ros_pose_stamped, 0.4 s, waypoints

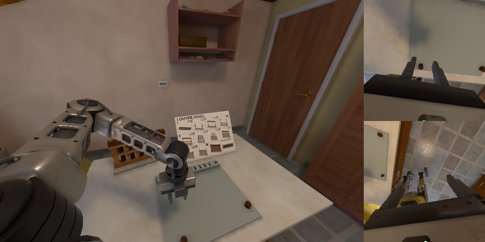R 320 -220 410, 0 0 -100, 0 -100 0, 110. L 321 248 143, 5 4 -100, 80 -60 1, 41. Base. Head 39 25. Camera 111 58 580, 70 57 -42, 63 -78 0
right_pose: {position: {x: 0.3200, y: -0.2198, z: 0.4105}, orientation: {x: -1.000, y: 0.000, z: 0.000, w: 0.001}}
right_gripper: {position: 0.1100}
left_pose: {position: {x: 0.3214, y: 0.2475, z: 0.1429}, orientation: {x: -0.895, y: -0.444, z: -0.030, w: 0.009}}
left_gripper: {position: 0.0411}
base: {forward: 0.0000, left: 0.0000, turn_left: 0.000}
head: {pan: 0.681, tilt: 0.435}

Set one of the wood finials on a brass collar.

right_pose: {position: {x: 0.3201, y: -0.2199, z: 0.4113}, orientation: {x: -1.000, y: 0.000, z: 0.000, w: 0.001}}
left_pose: {position: {x: 0.2771, y: 0.1842, z: 0.0863}, orientation: {x: -0.883, y: -0.469, z: -0.003, w: 0.001}}
